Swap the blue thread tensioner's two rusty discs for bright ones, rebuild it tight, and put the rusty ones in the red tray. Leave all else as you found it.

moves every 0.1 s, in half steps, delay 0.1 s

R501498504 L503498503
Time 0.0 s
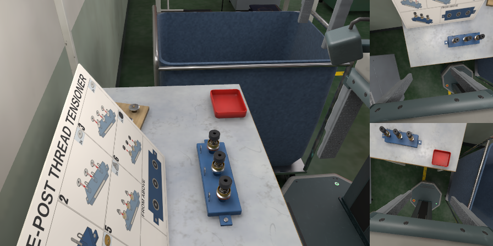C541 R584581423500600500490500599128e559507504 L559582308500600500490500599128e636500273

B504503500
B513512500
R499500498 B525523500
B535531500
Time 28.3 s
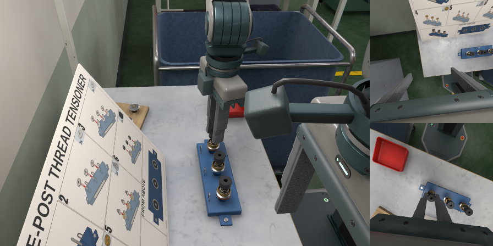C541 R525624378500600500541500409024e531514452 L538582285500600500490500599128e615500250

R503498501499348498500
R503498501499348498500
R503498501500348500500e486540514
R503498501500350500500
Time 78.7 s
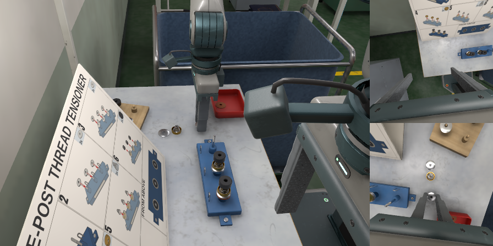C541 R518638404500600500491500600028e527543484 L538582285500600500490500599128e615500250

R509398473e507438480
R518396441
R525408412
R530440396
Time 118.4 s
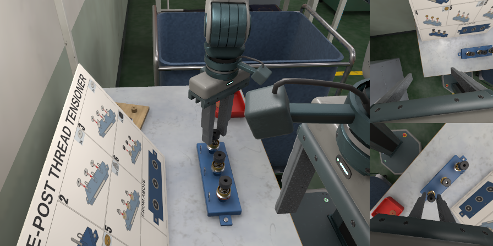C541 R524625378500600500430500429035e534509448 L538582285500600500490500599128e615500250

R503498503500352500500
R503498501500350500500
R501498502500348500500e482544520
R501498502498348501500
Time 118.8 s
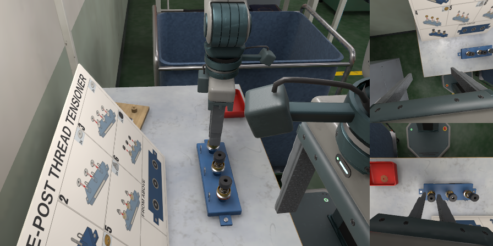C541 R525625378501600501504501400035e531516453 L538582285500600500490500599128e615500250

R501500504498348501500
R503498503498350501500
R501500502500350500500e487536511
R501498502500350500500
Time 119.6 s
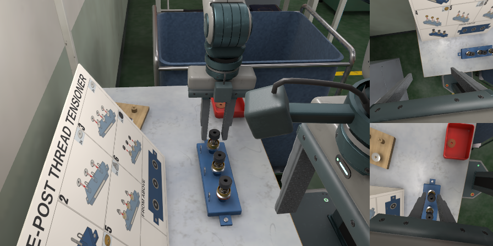C541 R524625378500600501599500514035e527528458 L538582285500600500490500599128e615500250

R503498501500350500500e492530507
R503500503500350500500
R501498504500350500500e495524509
R501500504500348500500
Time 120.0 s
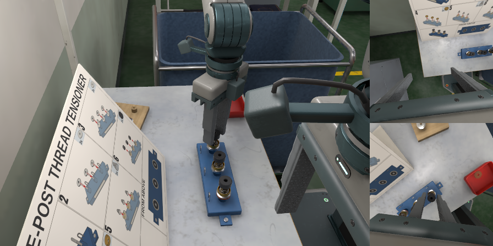C541 R524624378500600500556500583035e526532459 L538582285500600500490500599128e615500250

R501498502500348500500
R503498501500348500500e495522504
R503498501500348500500
R503498501500348500500
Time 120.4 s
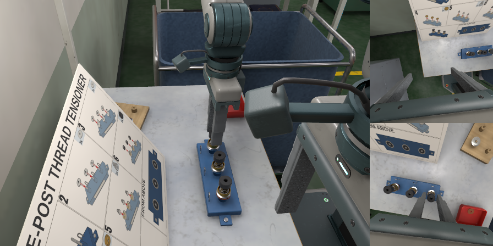C541 R524624378500600500476500597035e525536461 L538582285500600500490500599128e615500250

R501498502500348500500
R501498502500356500500e497518503
R501500504500396500500
R503500503500440500500
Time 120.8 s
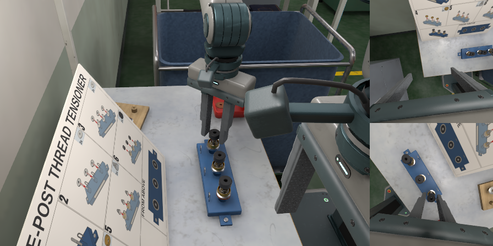C541 R524625378500600500413500549035e524539461 L538582285500600500490500599128e615500250

R503498501
hold
hold
hold
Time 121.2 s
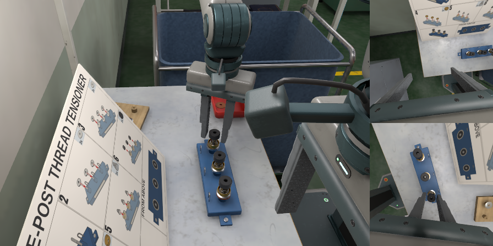C541 R524625378500600500406500533035e524540462 L538582285500600500490500599128e615500250

hold
R501498504500548500465
R501498504500594500500
R501498504500632500500e502486495
R501498504500644500500
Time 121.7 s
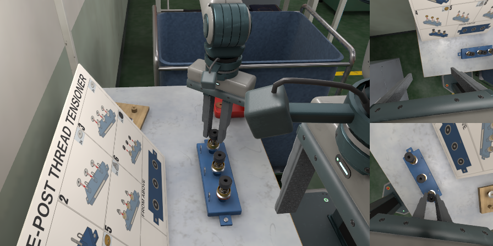C541 R524625378500600500419500559025e524539461 L538582285500600500490500599128e615500250

R501498504500648500500
R501498504500650500500e503482492
R501498502500652500500
R501498502500652500500
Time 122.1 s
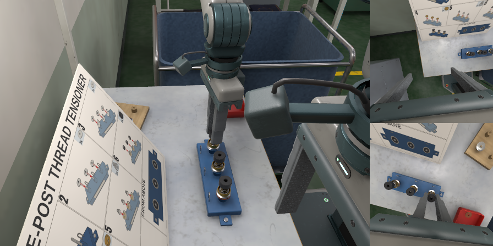C541 R524625378500600500487500599025e525536461 L538582285500600500490500599128e615500250

R501498502500652500500e504478490
R501498502500652500500
R501498502500652500500
R501498502500652500500e506474489
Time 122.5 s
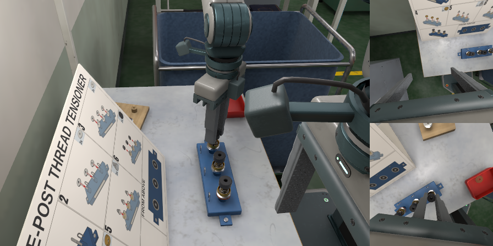C541 R524625378500600500565500576025e525533460 L538582285500600500490500599128e615500250

R501498502500650500500
R501498502500650500500
R501498502500652500500e509472484
R501498502500652500500
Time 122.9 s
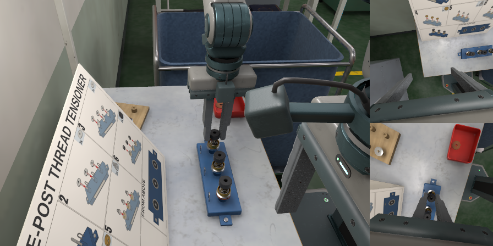C541 R524625378500600500600500503025e526528458 L538582285500600500490500599128e615500250

R501498502500652500500
R501498502500652500500e510470481
R501500502500652500500
R501500502500652500500
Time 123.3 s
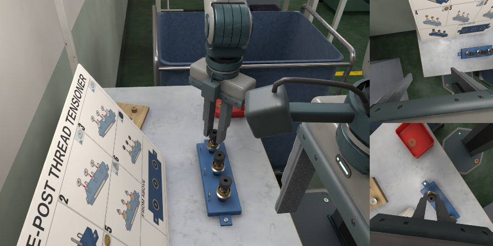C541 R524625378500600500569500428025e528523456 L538582285500600500490500599128e615500250

R501500502500650500500e513464480
R501500502500650500500
R501500502500650500500
R501500502500652500500
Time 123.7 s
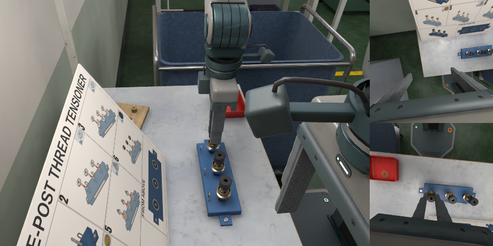C541 R524625378500600500493500400025e530517453 L538582285500600500490500599128e615500250

R501500502500652500500e522458470
R501500502500644500500
R501500502500606500500
hold
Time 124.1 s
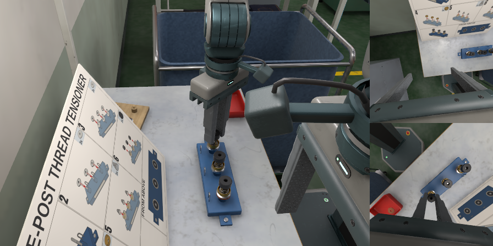C541 R524625378501600500423500437025e533511449 L539582285500600500490500599128e615500250

hold
hold
hold
hold
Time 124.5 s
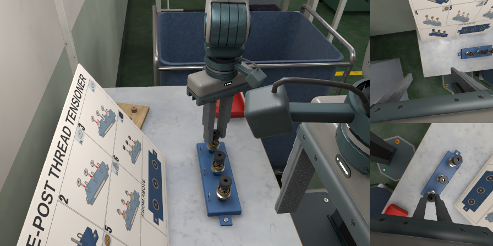C541 R524625378501600500413500451025e535508447 L538582285500600500490500599128e615500250

R501498504500454500510
R501498504500408500500
R501498504500370500500
R501500504500354500500
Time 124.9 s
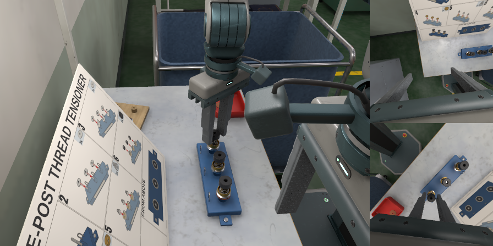C541 R524625378501600500429501429035e534510449 L538582285500600500490500599128e615500250

R503498501500350500500
R503498501498348501500e480544521
R503498501498348501500
R501498502498350501500
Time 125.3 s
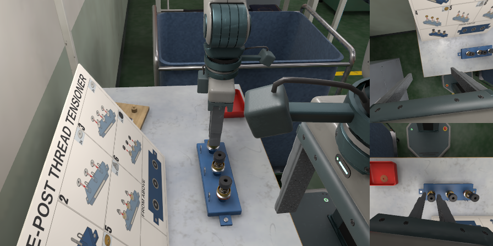C541 R524625378501600500504500400035e530518453 L538582285500600500490500599128e615500250

R501498504500350500500
R501498504500350500500e487536511
R501498502500348500500
R501498502498348501500
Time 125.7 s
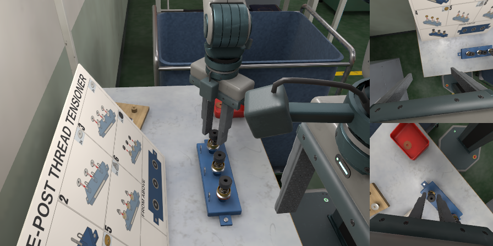C541 R524625378500600501577500436035e528523456 L538582285500600500490500599128e615500250

R501500502498348501500
R503498501498350501500e491532510
R503500503500350500500
R503498501500348500500
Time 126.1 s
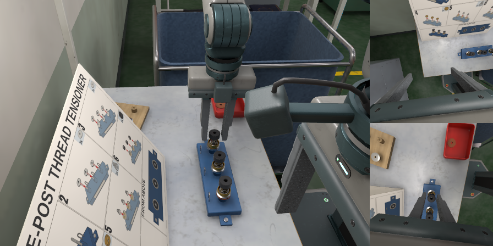C541 R524625378500600500599500514035e526529458 L538582285500600500490500599128e615500250

R501498502500348500500e493528505
R501498502500348500500
R501498504500350500500
R503498503500350500500e495524504
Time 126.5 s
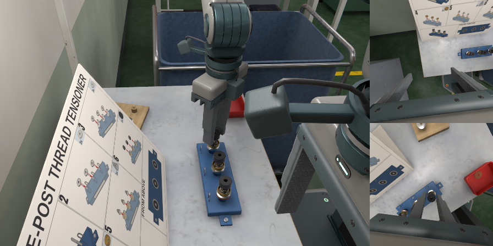C541 R524625378500600500556500583035e525532460 L538582285500600500490500599128e615500250

R503498501500350500500
R503498501500348500500
R503498501500348500500e496522500
R501498502500348500500
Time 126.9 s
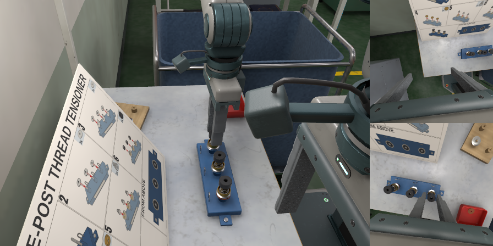C541 R525625378500600500476500597035e525536461 L538582285500600500490500599128e615500250

R501498502498348501500
R501498502498356501500e497518503
R501500504500396500500
R501498504500440500500
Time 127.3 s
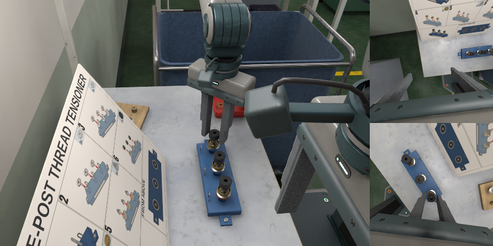C541 R524625378500600499413501549035e524540462 L538582285500600500490500599128e615500250

hold
hold
hold
hold
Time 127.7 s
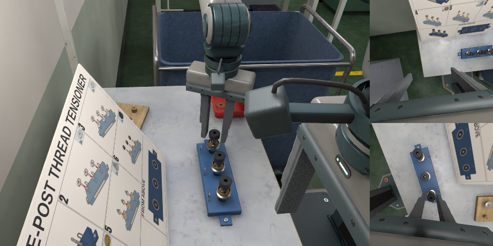C541 R524625378501600500406501534035e524540462 L538582285500600500490500599128e615500250

R503498501501546502465
R503498501501594502500
R501498502501632502500e502486495
R501498502500646500500
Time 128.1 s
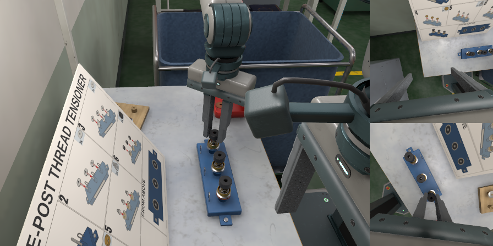C541 R524625378500600500419500559024e524539462 L538582285500600500490500599128e615500250

R501498502500648500500
R501498502500650500500e503480492
R501498502500650500500
R501498502500652500500
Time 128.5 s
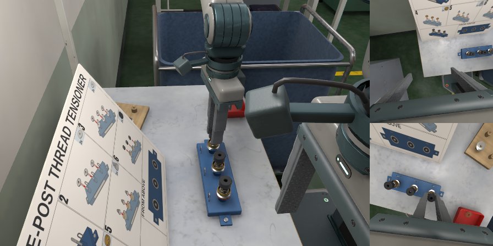C541 R525625378500600500487500599024e525537461 L538582285500600500490500599128e615500250

R501498502500652500500e505476491
R501498502500652500500
R501498502500652500500
R501498502500652500500
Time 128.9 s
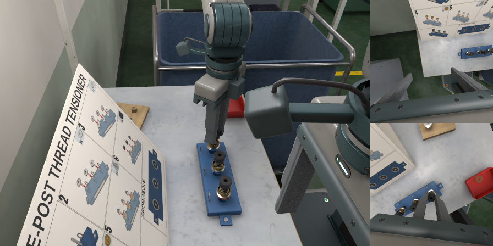C541 R524625378500600500565500576024e525533460 L538582285500600500490500599128e615500250

R501498504500652500500e506478487
R501498504500652500500
R501498504500650500500
R501498504500650500500e509472484
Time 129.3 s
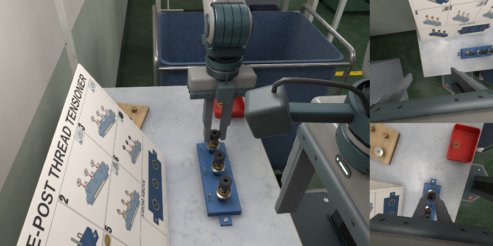C541 R524625378500600500600500502024e526529459 L538582285500600500490500599128e615500250

R501498504500650500500
R501498504500652500500
R501498504500652500500e512466480
R501498504500652500500
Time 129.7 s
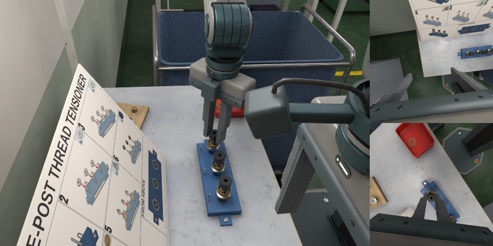C541 R524625378500600500569500428024e528524457 L538582285500600500490500599128e615500250

R503500503500652500500
R503500503500652500500
R503500503499652498500e516464474
R503500501499652498500
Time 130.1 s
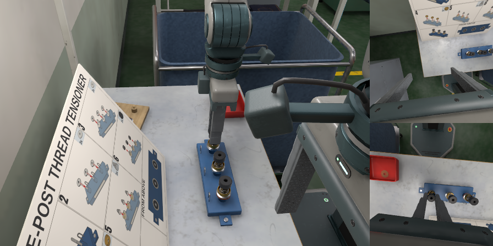C541 R524625378500600500493500400024e530518454 L538582285500600500490500599128e615500250

R503500501500650500500
R503500501500642500500
R503500501500604500500
R503498501500560500500
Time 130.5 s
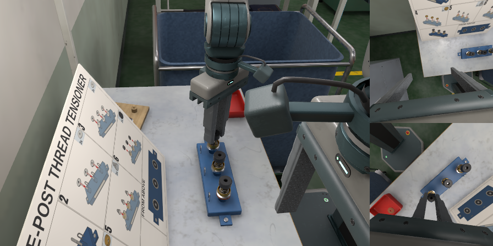C541 R524625378500600500423500437024e533511450 L538582285500600500490500599128e615500250

hold
hold
hold
hold
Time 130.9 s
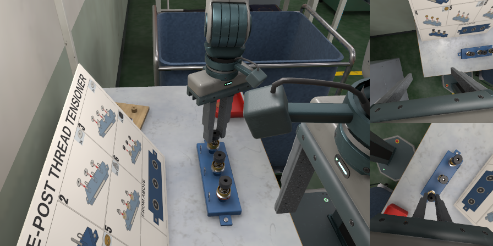C541 R524625378500600500413500451024e534509448 L538582285500600500490500599128e615500250

R503498501500456500510
R503498501500414500500
R501500504500378500500
R500500504500364500500
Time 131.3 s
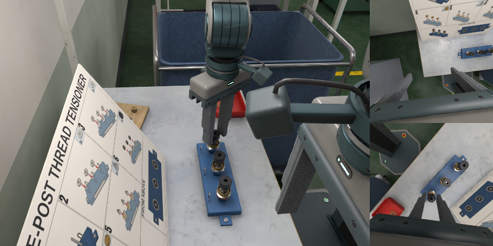C541 R525625378500600500429500430034e533511449 L539582285500600500490500599128e615500250

R500500504500360500500
R501498502500358500500e483540517
R503498501500358500500
R503498501500358500500
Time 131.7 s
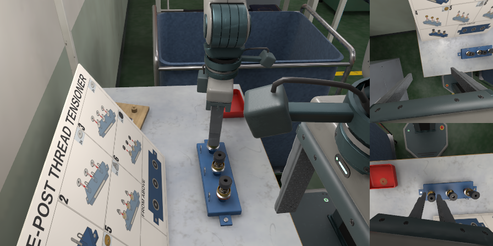C541 R524625378501600500497500400034e530518453 L538582285500600500490500599128e615500250

R501498504500360500500
R501498504498360501500
R501498502498358501500e488534513
R501498502498358501500
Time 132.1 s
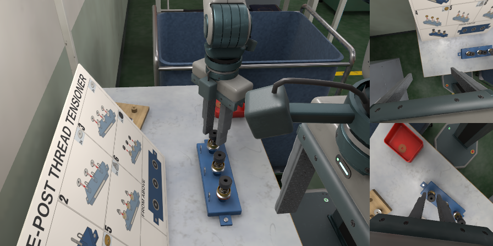C541 R524625378500600500568500427034e528523456 L538582285500600500490500599128e615500250

R501498502500358500500
R503500501500358500500
R503500501500358500500e493526505
R501498502500358500500
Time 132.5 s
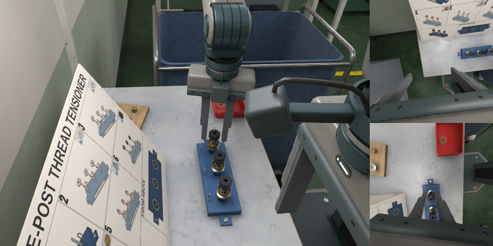C541 R524625378500600500600500497034e526528458 L538582285500600500490500599128e615500250

R501498504500358500500
R501498504500358500500
R503498501500358500500
R501498502500358500500e495522504
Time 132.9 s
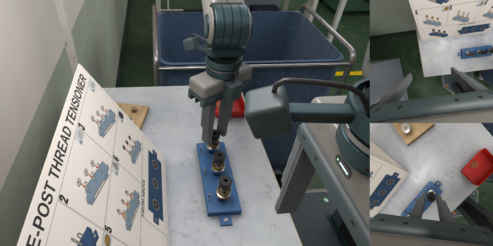C541 R524625378500600500573500568034e526532459 L538582285500600500490500599128e615500250

R503500501500358500500
R501498502500360500500
R503498503500360500500
R503498501500358500500e496520506
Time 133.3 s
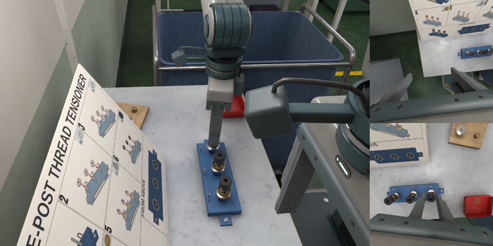C541 R524625378500600500504500600034e525535460 L538582285500600500490500599128e615500250

R501500504500358500500
R501498502500364500500
R503498501500402500500
R503498501500444500500
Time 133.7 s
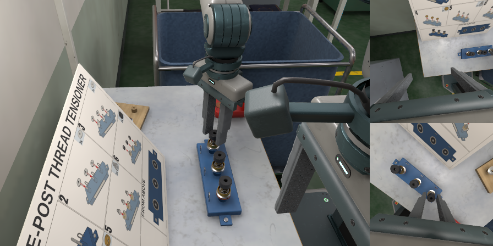C541 R524625378500600500434500575034e524539461 L538582285500600500490500599128e615500250

hold
hold
hold
hold
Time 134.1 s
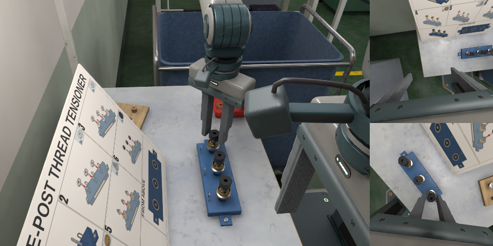C541 R524625378500600500422500563034e524540461 L538582285500600500490500599128e615500250

R501498502500542500465e501492497
R501498502500582500500
R501498502500616500500
R501498502500630500500
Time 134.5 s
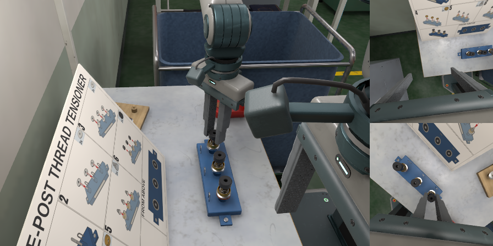C541 R524625378500600500440500580025e524539461 L538582285500600500490500599128e615500250

R501498502500634500500e503482497
R501498502500634500500
R501498502500634500500
R501498502500636500500
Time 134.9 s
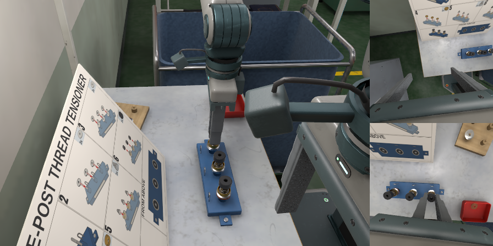C541 R524625378500600500509500600025e525536461 L538582285500600500490500599128e615500250

R501498502501636502500e504480490
R501500502501636502500
R501500502500634500500
R501500502500634500500e504478490
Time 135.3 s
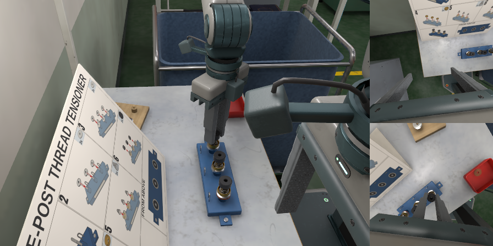C541 R524625378500600500575500567025e525533460 L538582285500600500490500599128e615500250

R501500502500634500500
R501500502500636500500
R501500502500636500500
R501500502500636500500e507476486
